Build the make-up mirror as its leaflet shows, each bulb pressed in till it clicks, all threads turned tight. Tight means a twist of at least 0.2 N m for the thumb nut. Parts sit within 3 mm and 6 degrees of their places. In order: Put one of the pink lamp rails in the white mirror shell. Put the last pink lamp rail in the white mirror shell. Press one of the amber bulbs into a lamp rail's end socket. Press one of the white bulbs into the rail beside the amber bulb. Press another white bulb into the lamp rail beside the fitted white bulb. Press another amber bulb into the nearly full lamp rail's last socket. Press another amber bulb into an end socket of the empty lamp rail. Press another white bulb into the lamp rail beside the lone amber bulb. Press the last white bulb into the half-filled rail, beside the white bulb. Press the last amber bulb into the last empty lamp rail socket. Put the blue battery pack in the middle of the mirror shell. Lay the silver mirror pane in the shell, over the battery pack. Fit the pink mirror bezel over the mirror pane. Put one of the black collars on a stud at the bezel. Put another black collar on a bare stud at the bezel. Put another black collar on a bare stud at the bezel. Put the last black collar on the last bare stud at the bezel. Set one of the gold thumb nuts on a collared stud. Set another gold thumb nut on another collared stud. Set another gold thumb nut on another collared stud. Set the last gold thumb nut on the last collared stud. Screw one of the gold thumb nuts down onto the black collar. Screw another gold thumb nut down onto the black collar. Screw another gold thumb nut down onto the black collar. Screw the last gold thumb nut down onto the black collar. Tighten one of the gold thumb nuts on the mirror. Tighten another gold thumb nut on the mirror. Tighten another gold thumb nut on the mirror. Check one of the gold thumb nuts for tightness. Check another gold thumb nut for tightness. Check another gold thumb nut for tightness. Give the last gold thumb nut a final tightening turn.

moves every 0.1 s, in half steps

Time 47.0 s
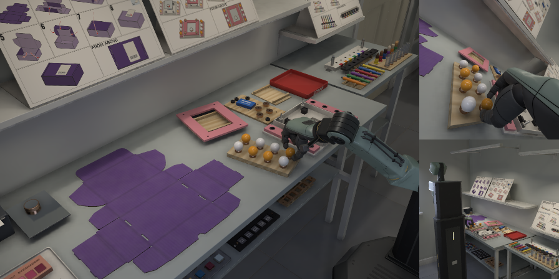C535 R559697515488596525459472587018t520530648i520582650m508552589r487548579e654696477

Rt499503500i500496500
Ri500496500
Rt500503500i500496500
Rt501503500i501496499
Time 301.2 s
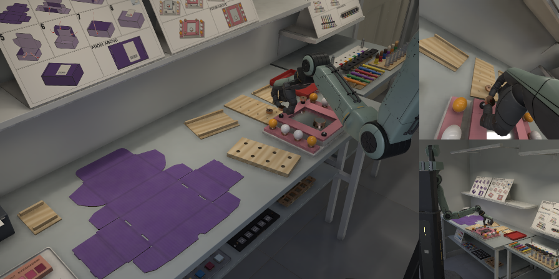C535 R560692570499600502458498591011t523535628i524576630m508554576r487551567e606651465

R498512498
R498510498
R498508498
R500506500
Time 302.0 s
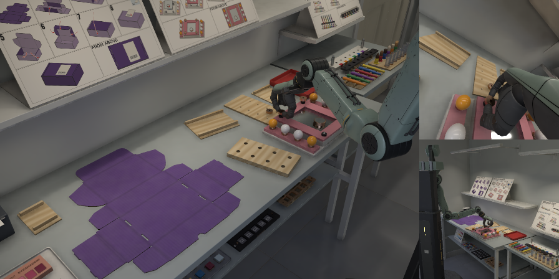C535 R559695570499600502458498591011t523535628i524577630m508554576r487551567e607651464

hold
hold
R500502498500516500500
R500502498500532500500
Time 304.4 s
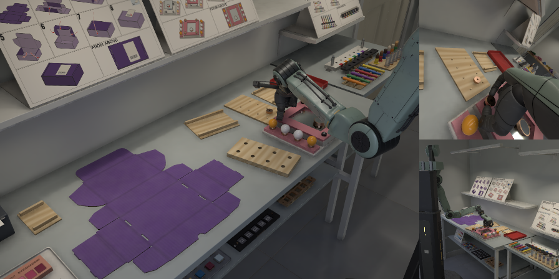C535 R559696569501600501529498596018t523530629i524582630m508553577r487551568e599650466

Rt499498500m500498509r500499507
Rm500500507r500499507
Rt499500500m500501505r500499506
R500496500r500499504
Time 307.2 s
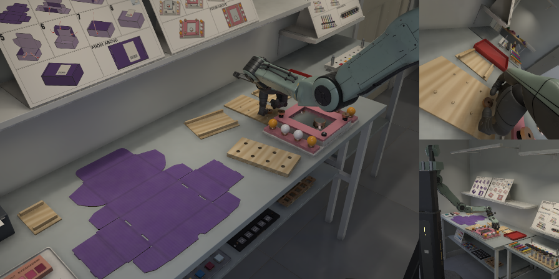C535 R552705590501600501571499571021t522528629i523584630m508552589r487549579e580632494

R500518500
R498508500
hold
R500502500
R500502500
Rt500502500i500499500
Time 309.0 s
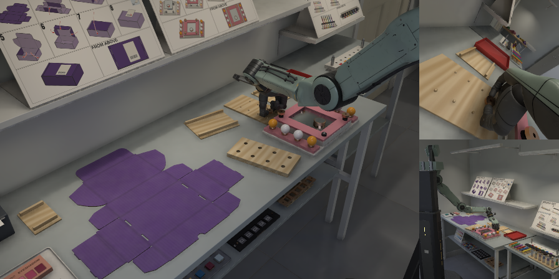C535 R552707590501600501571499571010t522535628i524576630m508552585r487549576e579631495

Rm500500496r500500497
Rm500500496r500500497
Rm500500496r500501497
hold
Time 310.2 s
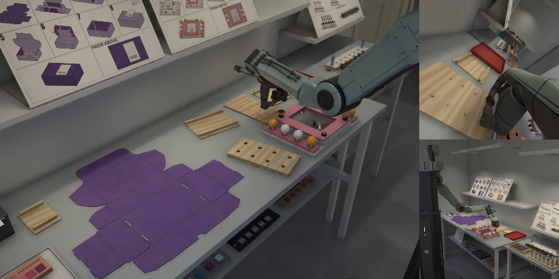C535 R553696589501600501570499571010t523535629i524576631m508553576r487551568e581634492

R527446466500494498500
R532464459500484500500
R532478459498472500500
R538490450498466498500
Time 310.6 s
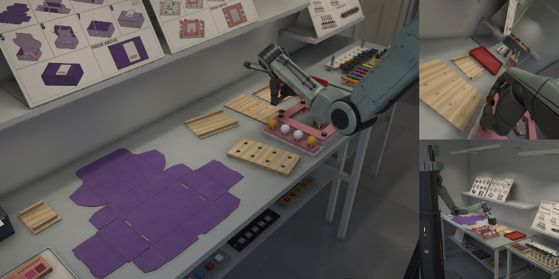C535 R560689580501600501558498581010t523535629i524576631m508553576r487551568e589642481

R548496440500466500500
R554502431500466500500
R557502427500466500500
R557502425500466500500
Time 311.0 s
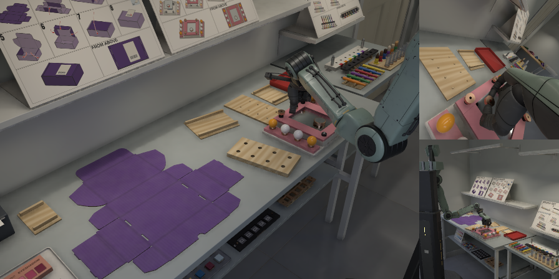C535 R572688565500600502535498594010t523535629i524576631m508553576r487551568e603651463

R557500427500464500500
R556500429498464500500
R556502429498466500500
R554502431500468500500
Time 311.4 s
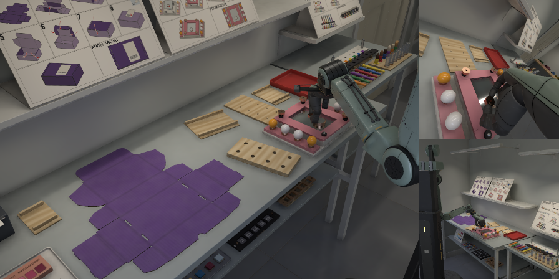C535 R585689549500600502509498600010t523535629i524576631m508553576r487551568e614654443

R551502435500470500500
R541500447500476500500
R528500463500482500500
R514500480498490500500
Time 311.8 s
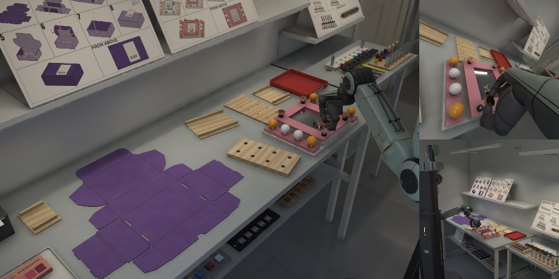C535 R593688539500600502492498600010t523535629i524576631m508553576r487551568e618653427

R505502493
hold
hold
hold
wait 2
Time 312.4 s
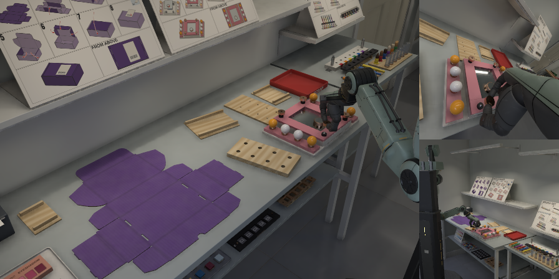C535 R593689539500600501491498600010t523535629i524576631m508553576r487551568e618653427

hold
R500504500
R498510500
R498512498
R498510498
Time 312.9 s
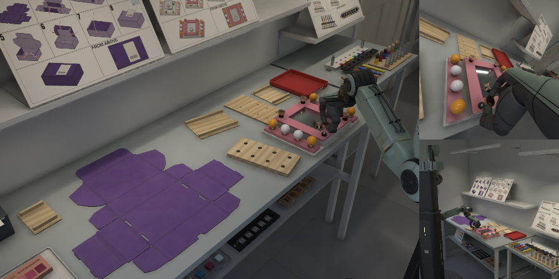C535 R593690539500600501491499600010t523535629i524576631m508553576r487551568e618653426

R496510497
R496512499
R498512500
R498510498
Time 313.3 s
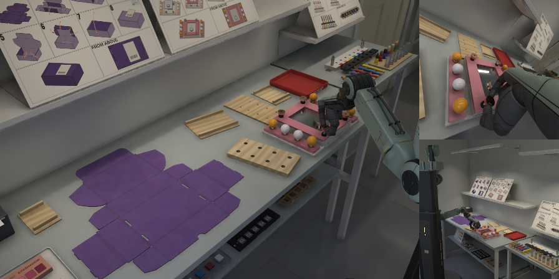C535 R592693538500600501491499600010t523535629i524576631m508553576r487551568e619653426

R498508498502500498500
R498508500
R500508500500500500500
R502506500
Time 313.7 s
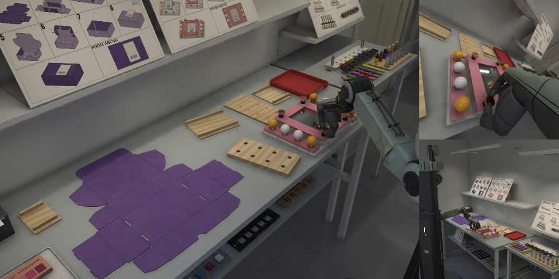C535 R592695538500600502491498600010t523535629i524576631m508553576r487551568e619653425

R500506502
R500506500
hold
hold
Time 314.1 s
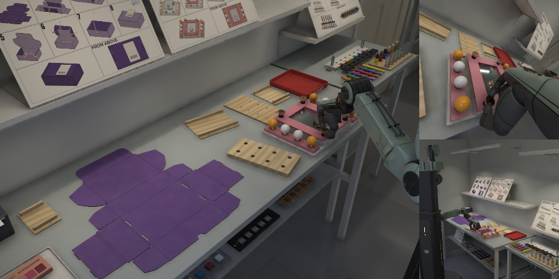C535 R592696538500600502491498600010t523535629i524575631m508553576r487551568e619653425

hold
R500502498500516500500
R500502498500532500500
R500502498500538500500
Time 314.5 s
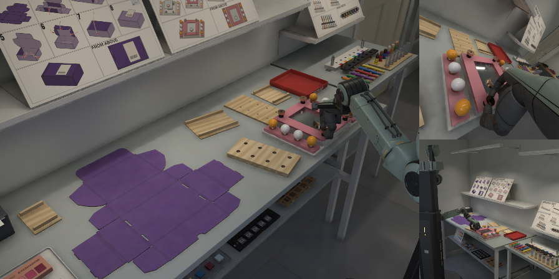C535 R592696538500600502507498600010t523535629i524576631m508553576r487551568e620653425

R500502498500538500500
R500502498500538500500
R500502498500538500500
R500502500498538500500
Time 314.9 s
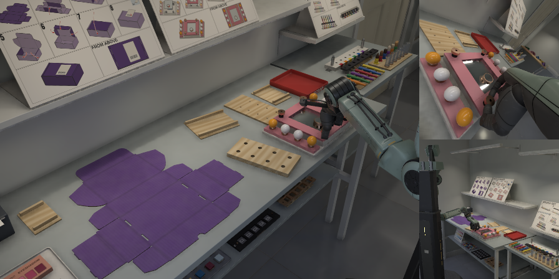C535 R592696538501600502536498593010t523535629i524576631m508553576r487551568e621653429

R500500500498538500500
R498502500500538500500
R500502500500536498500
R500500500498522498500
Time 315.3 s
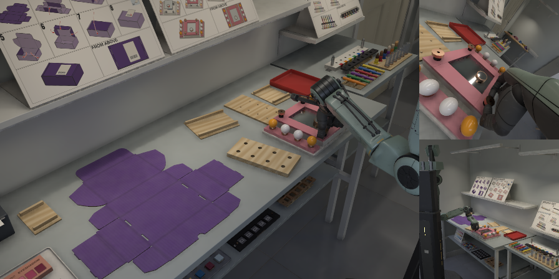C535 R592696538502600502559497580010t523535629i524575630m508553576r487551568e619654435

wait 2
Rt500503499i500497499r500501500
Rt500501500i500499500
R500502500t500499500i500501500r500499500
Rr500499500
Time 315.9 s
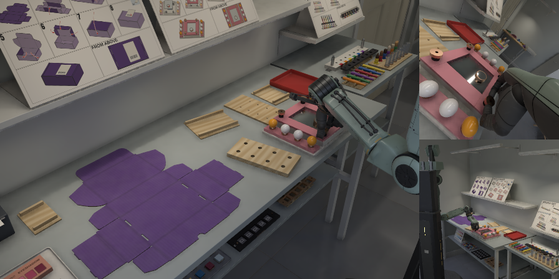C535 R592696538502600501560498580012t522534629i524577631m508553576r487551568e618654436

Rt500499500i500501500
Rt500498500i500501500
Rt500496500i500503500
Rt500492502i499507500m500499504r500499503
Rt500496500m500500507r500499506
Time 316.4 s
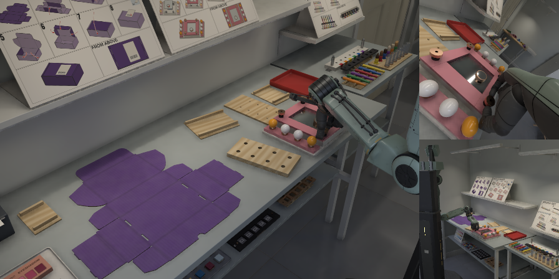C535 R592696538502600501560498580018t522529629i523580631m508553577r487550568e618654436

Rt500499499m500500507r500498509
Rm500500507r500499507
Rm500499506r500500505
R500496500m499500505r500500503
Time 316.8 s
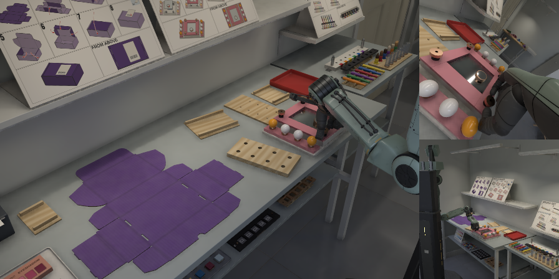C535 R592696538502600501560498580021t522528628i523584631m508552587r487548578e618654436

R500482500
R500466500m500500501
R500460500
R500462500
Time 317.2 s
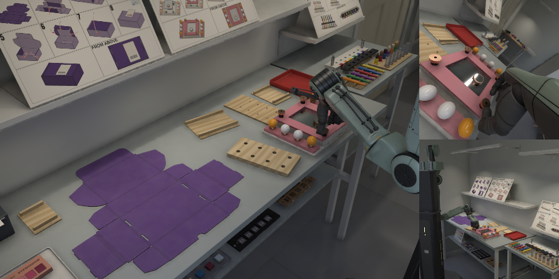C535 R592690537502600501560498580021t522528628i523584631m508552589r487548580e617654437

R500478500
hold
R500500500
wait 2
Rt500498505i498504506
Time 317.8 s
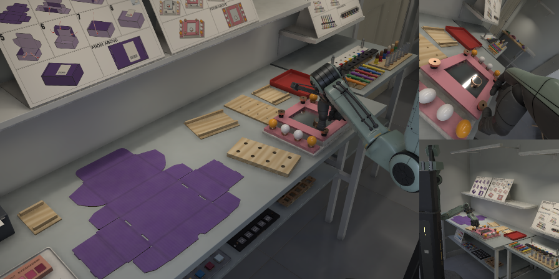C535 R592687538502600501560498580021t522528628i523584631m508552589r487548580e617654438

Rt500487515i497517516
Rt500475519i497531517
Rt498466513i499529510
Rt498473504i501521501
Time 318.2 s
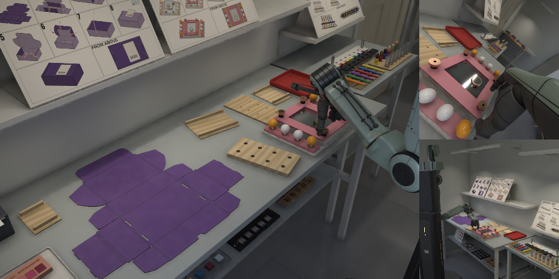C535 R592687538502600501560498580063t522502649i519617650m508552589r487548580e617654438

Rt498485499
Ri500503499
hold
Rt499503501i499498501
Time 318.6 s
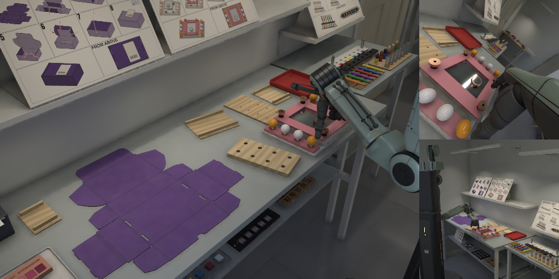C535 R592687538502600501560498580081t520487648i520624649m508552589r487548580e617654438

R500500500500498502500t500506501i500495501
R500500500500494502500t500509501i500491501
R500500500500492500500t500510500i500491500
R498498500500490500500t500510500i500490500
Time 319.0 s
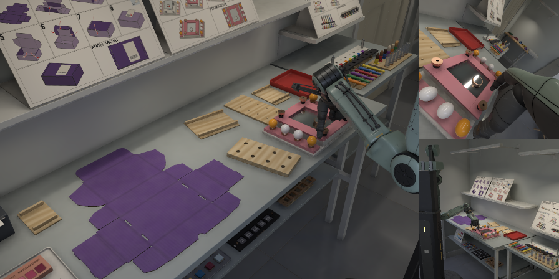C535 R592687538501600501556498583064t520499649i520612650m508552589r487548580e617654437

R498498502500488500500t500511500i500490500
R500500502500484500500t500511500i500490500
R500502500500482500500t500511500i500490500
R500500498500482500500t500511500i500490500
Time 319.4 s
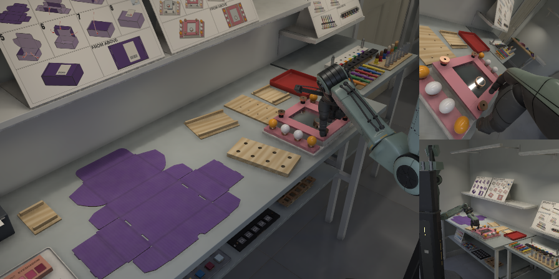C535 R592687538501600501546499589044t520513649i520599650m508552589r487548580e618654435

R498500500500480502500t500510500i500490500
R498500502500480502500t500510500i500489500
R500500502500480500500t500509500i500489500
R500500500500480500500t500508500i500495500
